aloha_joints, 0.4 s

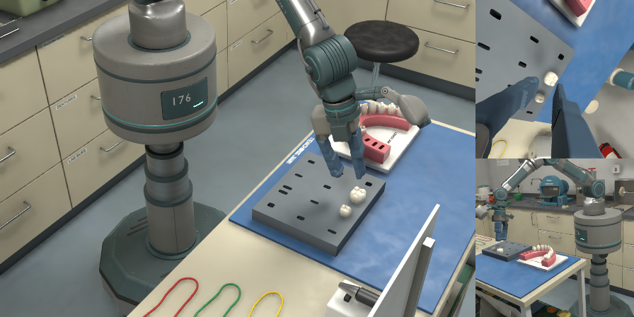R joints -1 49 76 16 41 44, 756 53 995, 24 19 -95, 78 55 31, 29. Torso joints 255. Base. Camera 1408 -689 1767, -65 45 -61, 57 82 0
[-0.010, 0.854, 1.330, 0.283, 0.722, 0.772, 0.33, 0.255, 0.000, 0.000, 0.000]

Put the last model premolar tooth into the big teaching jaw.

[0.032, 0.943, 1.208, 0.198, 0.708, 1.012, 0.33, 0.255, 0.000, 0.000, 0.000]
